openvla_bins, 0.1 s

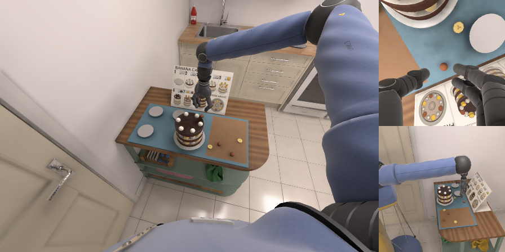R 82 -127 976, 1 63 78, -73 -53 44, 44, tips 0 -36 177, 15 31 178, -15 31 178. Base. Head -8 51. Camera 1636, 0 -62 -78

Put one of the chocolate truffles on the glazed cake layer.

130 131 138 128 128 128 55 128 130 128 128 128 128 128 128 128 128 128 128 128 128
